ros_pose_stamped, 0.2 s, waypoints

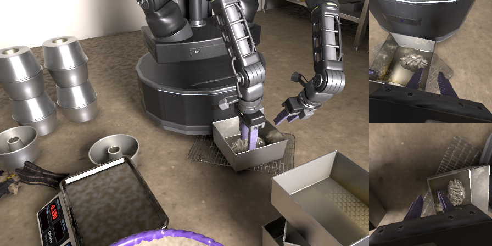R 512 -31 156, -7 8 -99, -100 0 7, 44. L 463 141 166, -56 -6 -82, 0 100 -7, 44. Camera 1202 -458 784, -79 24 -56, 33 94 -6
right_pose: {position: {x: 0.5119, y: -0.0314, z: 0.1557}, orientation: {x: -0.706, y: 0.706, z: 0.056, w: 0.003}}
right_gripper: {position: 0.0438}
left_pose: {position: {x: 0.4631, y: 0.1408, z: 0.1657}, orientation: {x: -0.010, y: -0.955, z: 0.036, w: 0.294}}
left_gripper: {position: 0.0438}

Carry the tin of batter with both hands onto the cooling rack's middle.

finished: true
